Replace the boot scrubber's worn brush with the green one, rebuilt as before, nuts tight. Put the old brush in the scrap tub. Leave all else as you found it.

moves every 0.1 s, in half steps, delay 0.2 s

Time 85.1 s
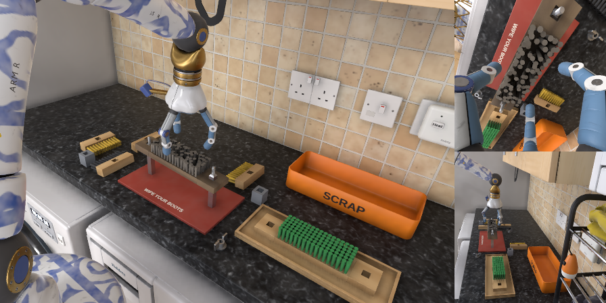C531 R480593418494600504558500582106t500438647i553530647m447530647e441502352

R500516500500500497500t500504500i499500500m500500499
R500530500499500496500t500511500i494497500m505497500
R499530501t500513500i490494500m510494500
R500520500t500508500i490494500m511494500
R501512499t500504500i490494500m510494500
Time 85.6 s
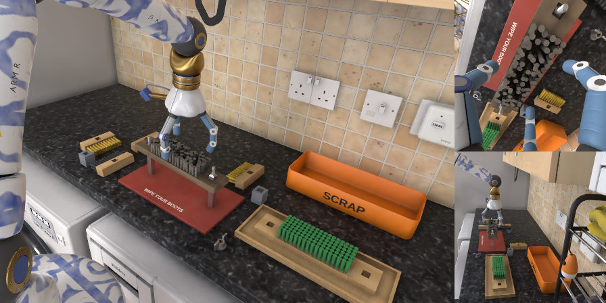C531 R480598418495600503558500582095t500447647i549528647m451528647e440504354

R500506500t500502500i490494500m510494500
R500502500t500504500i490494500m510494500
Rt500507500i489494500m510494500
Rt500512500i489494500m511494500
R500500500t500500499i489493500m499500500
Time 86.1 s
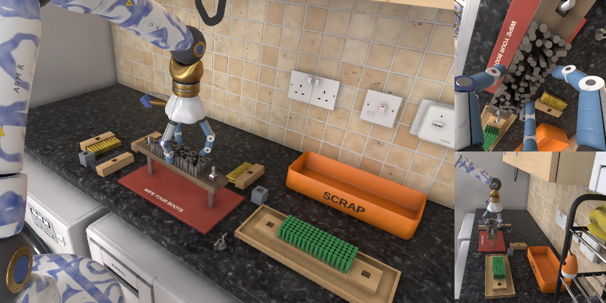C531 R480600418495600504558500582068t500453647i534520647m466520647e440504354

Ri489492499
Ri488491499m497500499
Rt500501500i488491499
Rt500501500i488490499
Ri495493498m501499500
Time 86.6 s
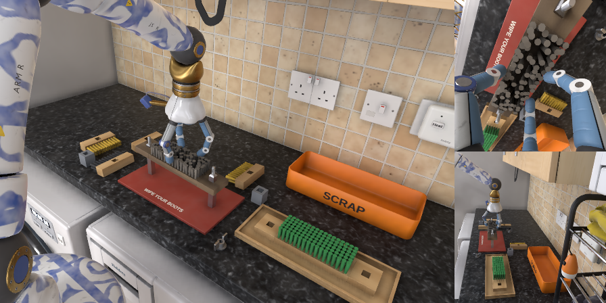C531 R480600418495600504558500582062t500451647i523517648m466520647e440504354

Rt500508499i492491494m509495498
Rt500515498i486487490m516491496
Rt500519497i482485488m519489494
Ri485485490m512492495
Rt500521496i489484492m507492497
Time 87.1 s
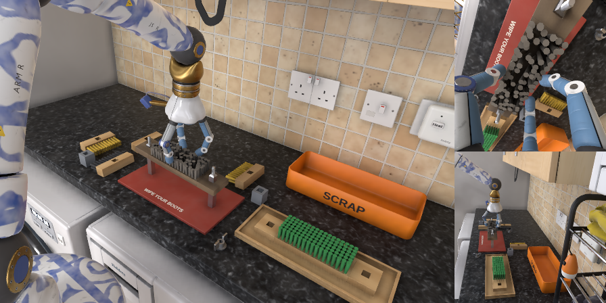C531 R480600418496600504558500582049t500451647i514515645m476516644e440504354

Ri492484494m503492498
Rt500520496i493483494m502491498
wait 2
R500496500499500499500i494482493m501490498
R500494500499500496500
R499492501497500494500i495481494m501490498
R497492500496500496500
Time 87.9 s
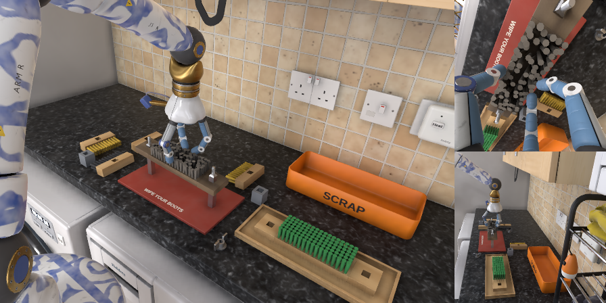C531 R480600419496600503557499582044t500451646i510514644m480514643e440504354

R497492500497500497500
R499490499497502497500i497481494m501490498
R499488499
R499486499
R499482499500500500500i498481494m499490498
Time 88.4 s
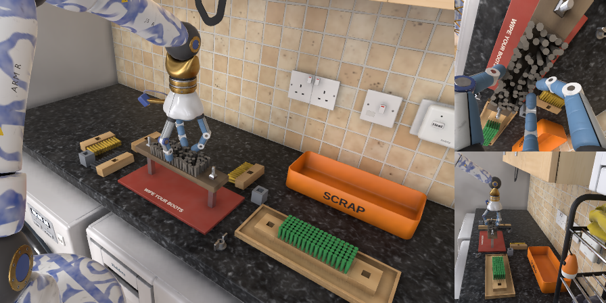C531 R480598419500600501558499582044t500451646i510513644m480514644e438504354

R499482499
R499484499
R500486500
R500490500i499481495m498489498
hold
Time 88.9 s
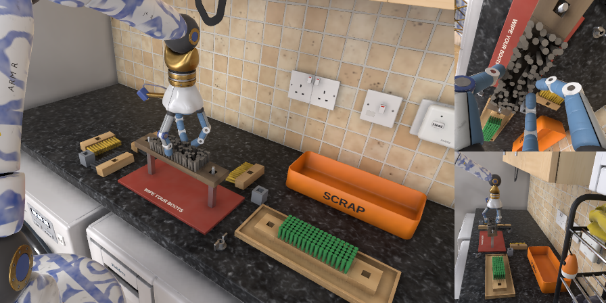C531 R480594419500600501557499582044t500450646i510513644m480513644e438503353

hold
hold
R499486499
R501472499
R514466500501500499500
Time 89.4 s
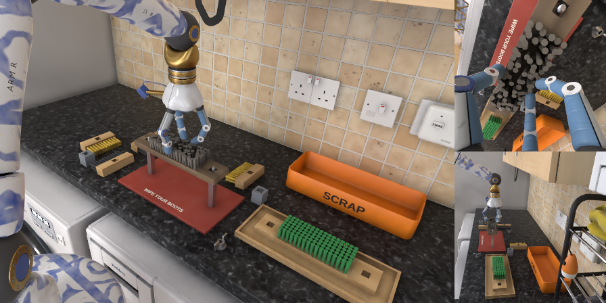C531 R480593419500600501558499582044t500449646i510512644m479512644e438503353

R530466501503500497500
R557476502507500496500
R585488499510500493500
R606500497511500491500i496481494m499494499
R619510499513500490500t500523497i484484489m510501497e536516518
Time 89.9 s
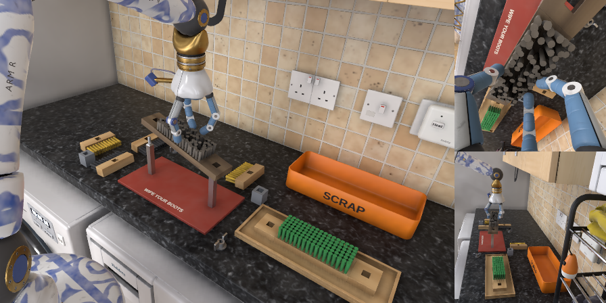C531 R489586420503600505558494581048t500448646i515515646m477506643e442502352

R626516497514498486500
R616518501515496487500t500512498i488495495m510501498
R610512501515498487500t500508499i493497499m508498498
R591510502513498490500t500497503i511507510m494504506
R547506501t500501504i512507509m497502506
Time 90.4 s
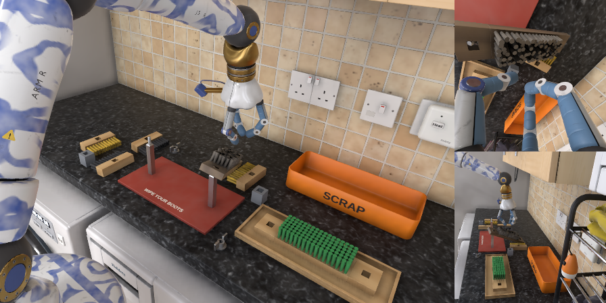C531 R523589420512598518557479579012t500474643i499498638m488507641e454508356

R511500500503500497500t500506503m503499505
Rt500510501
R500500500500500500500t500513500m504498500
Rt500504498i495498498m505497497
Rt500501500i500500501m501499500
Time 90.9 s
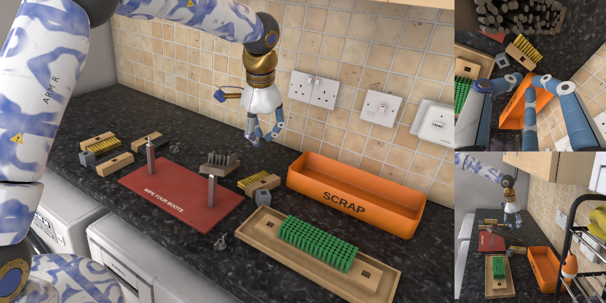C531 R526589420513597520556476579011t500484647i510506646m489507647e457509357

R497498500499502501500t500498500i506504500m495503500
R494496497496510504500t500493501i513507501m489506501
R489496494493520507500t500488500i515509500m485508500
R480500492490532510500t500484500i516509500m484509500
R472506489486544514500t500483500i516509500m484509500
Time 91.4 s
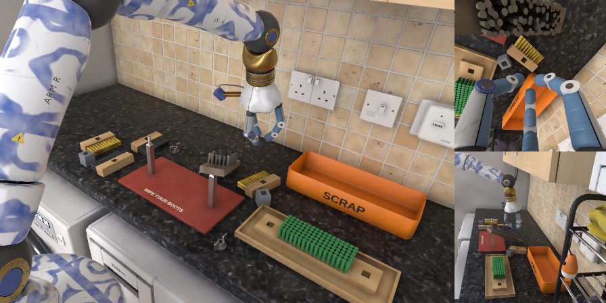C531 R525589420512598516562480576028t500476647i519511646m481511646e457510358

R467512488482554516500t500483500i517509500m484510500
R467516491479558513500t500483500i517510500m484510500
R469518500476558510500t500483500i516510500m484510500
R470518510475558509500t500483500i516509500m484509500
R475518523475558506500t500488500i511506500
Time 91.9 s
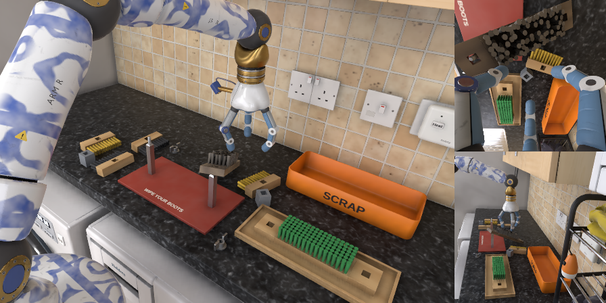C531 R516592417503600495592499539085t500449647i543525647m457525647e455516366

R478518531475558503500
R479520533475554500500m497501500
R482520530479546499500
R488518521484534499500
R492514511489522500500
